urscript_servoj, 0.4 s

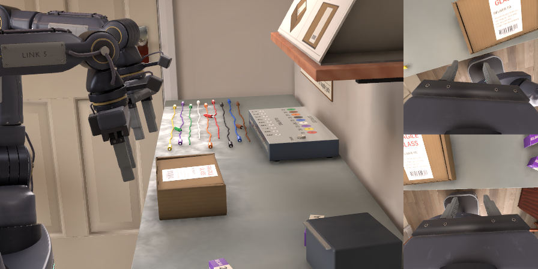R joints -100 6 -79 99 -17 78 23, 382 -167 131, 17 0 -99, 0 -100 0, 60. L joints -64 11 -41 94 -11 74 0, 411 112 128, 18 -10 -98, -42 -91 1, 60. Torso joints 289. Base. Camera 449 -1258 483, 6 96 -26, 100 -8 -5
servoj([-1.7433, 0.0998, -1.3734, 1.7309, -0.2968, 1.3607, 0.4030]) # right
rq_move(116) # right
servoj([-1.1132, 0.1841, -0.7140, 1.6489, -0.1889, 1.2893, -0.0062]) # left
rq_move(116) # left
set_torso([0.289])
set_base([0.000, 0.000, 0.0000])

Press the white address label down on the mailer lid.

servoj([-1.7423, 0.1005, -1.3730, 1.7306, -0.2962, 1.3604, 0.4026]) # right
servoj([-1.1863, 0.0466, -0.7484, 1.7239, -0.3600, 1.3737, 0.4457]) # left
